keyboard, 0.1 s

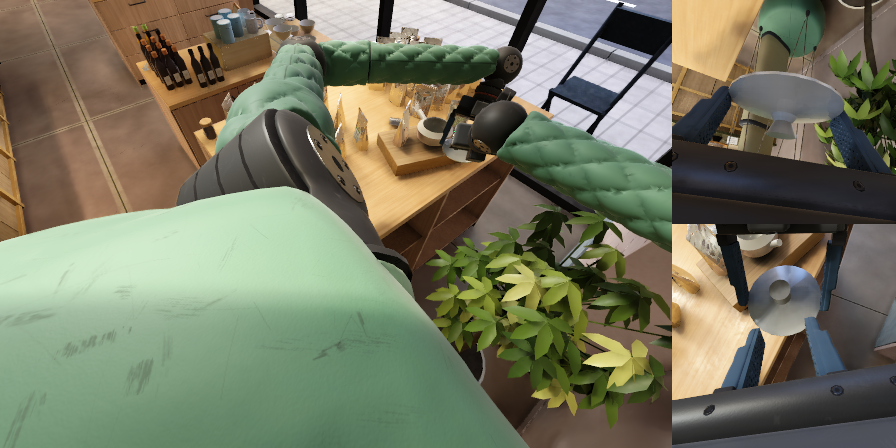R 323 471 566, 19 74 64, 96 0 -27, 42. L 342 524 628, -34 77 -54, 84 0 -54, 99. Camera 780, 0 82 58, 100 1 0

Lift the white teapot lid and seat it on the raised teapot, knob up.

R> d4 f5 w13 L> x10
